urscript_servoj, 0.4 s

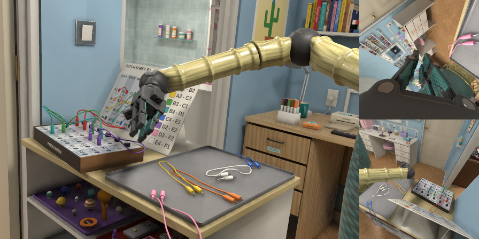R joints 107 23 65 91 1 -68 41, 642 147 988, -66 67 -34, -43 -70 -56, 12. Torso joints 534. Base. Camera -20 678 1217, 69 -68 -23, -69 -72 8
servoj([1.8601, 0.4058, 1.1303, 1.5872, 0.0199, -1.1868, 0.7146])
rq_move(228)
set_torso([0.534])
set_base([0.000, 0.000, 0.0000])

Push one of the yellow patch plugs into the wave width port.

servoj([1.8423, 0.4329, 1.1417, 1.6140, -0.1466, -1.4135, 0.9876])
set_base([0.000, 0.000, -0.0003])
